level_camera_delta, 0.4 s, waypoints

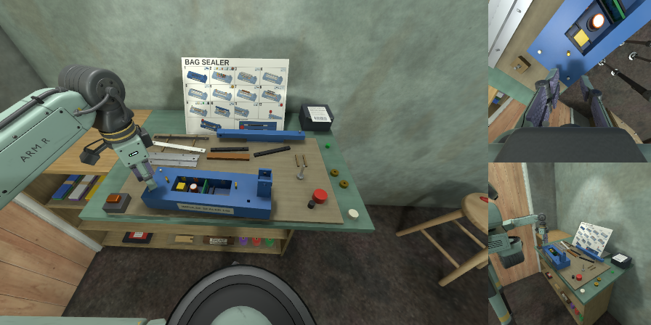R -255 393 315, 1 100 0, 64 0 -77, 36. Base. Camera 520, 0 73 69, 100 0 0

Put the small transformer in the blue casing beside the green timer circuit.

R408519489500560501500 B500500500
